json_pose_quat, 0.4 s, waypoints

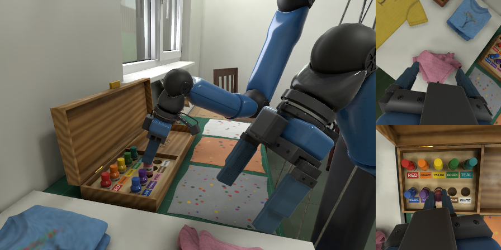R 575 -106 83, 32 -12 -94, -35 -94 0, 19. L 501 261 195, 52 0 -85, -1 -100 0, 94. Base. Camera 670 500 391, -30 -90 -33, -95 31 4
{"right": {"position": [0.575, -0.106, 0.083], "rotation": [0.029, 0.969, -0.173, 0.171], "gripper": 0.019}, "left": {"position": [0.501, 0.261, 0.195], "rotation": [0.000, 0.962, -0.004, 0.272], "gripper": 0.094}, "base": [0.000, 0.000, 0.000]}

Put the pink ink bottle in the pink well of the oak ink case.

{"right": {"position": [0.575, -0.106, 0.081], "gripper": 0.014}, "left": {"position": [0.501, 0.260, 0.195]}, "base": [0.000, 0.000, 0.001]}
